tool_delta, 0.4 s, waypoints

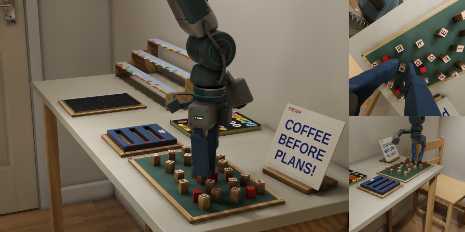R 66 453 1096, -1 100 0, 37 0 93, 21. Camera 502, 0 30 95, 100 0 0

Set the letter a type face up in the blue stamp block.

R498498525500499500500
